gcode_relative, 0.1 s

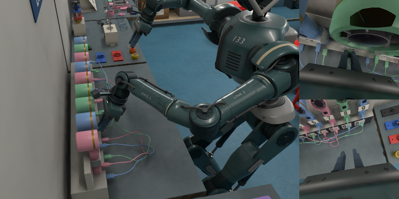R 434 -348 222, 51 1 -86, 1 -100 0, 23. L 628 90 104, 49 1 -87, 0 -100 -1, 11. Base. Camera 628 926 791, -17 -80 -57, -98 22 -1

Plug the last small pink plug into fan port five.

T2 G91 G1 X-2.9 Y0.1 Z0.1 A-0.2 B-0.1 C0.0 S0.3
